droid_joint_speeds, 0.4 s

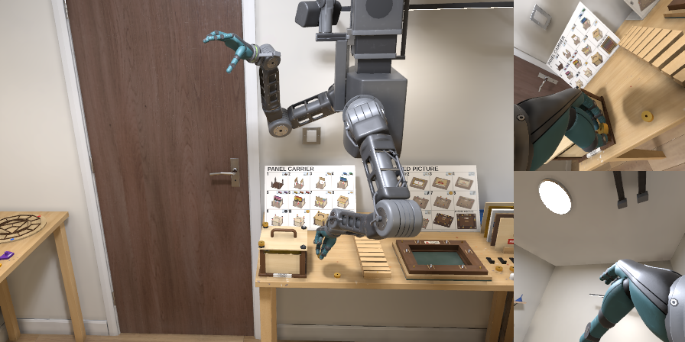R joints 61 7 -34 119 19 -56 50, 503 91 834, 53 77 -34, 48 6 88, 96, tips 15 -12 123, 21 106 124, 4 106 125, -13 107 122. L joints -22 56 -56 128 -8 -30 -6, 160 114 111, 31 5 -95, -17 99 0, 16, tips 14 -32 124, 24 -64 125, 6 -61 124, -10 -43 56. Torso joints 655. Base. Camera 210 1599 992, 11 -93 -35, -99 -11 -3

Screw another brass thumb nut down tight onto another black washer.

[0.00, 0.00, 0.00, 0.00, 0.00, 0.00, 0.00, 0.00, 0.000, 0.000, 0.000, 0.000, 0.000, 0.000, 0.000, 0.000, 0.000, 0.000, 0.000, 0.000, -0.49, -0.21, 0.34, 0.39, -0.60, -0.53, 0.60, 1.00, 0.003, -0.010, -0.003, -0.002, 0.009, -0.002, 0.000, 0.007, -0.002, 0.000, 0.000, 0.000, 0.000, 0.000, 0.000, 0.000]
